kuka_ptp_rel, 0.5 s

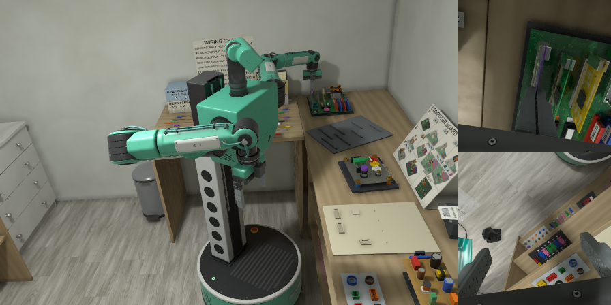R joints 14 115 5 119 121 -94 28, 382 -453 359, 0 0 -100, 0 100 0, 110. L joints 87 126 -100 58 98 -81 -129, -41 933 99, -1 0 -100, 86 51 -1, 0. Torso joints 598. Base. Camera 932 -1243 1085, -53 68 -51, 82 56 -11

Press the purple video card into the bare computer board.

L: PTP_REL {A1 1.64, A2 -0.36, A3 -2.31, A4 -0.62, A5 -0.18, A6 1.24, A7 -0.76}
